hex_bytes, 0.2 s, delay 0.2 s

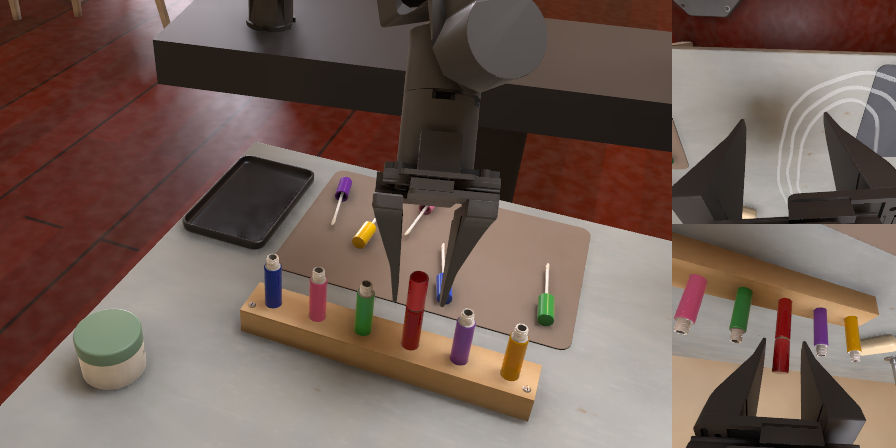R 82 389 438, -7 78 -62, 99 0 -12, 34. L 443 368 543, 4 100 -1, 97 -4 -24, 75. Camera 471, 2 60 80, 100 -4 0

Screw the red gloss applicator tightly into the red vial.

8177FB7DA55C81A4C88A8800800800800800800000
